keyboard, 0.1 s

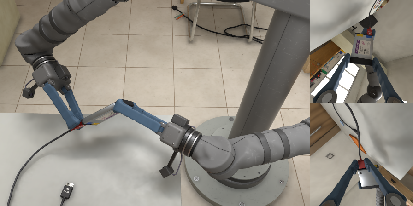R -194 706 460, 52 30 -80, 30 82 49, 20. L -62 670 477, -85 -1 53, -30 -81 -50, 74. Camera 800, 1 80 59, 100 -1 0

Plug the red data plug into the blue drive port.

R> x20 L> x9
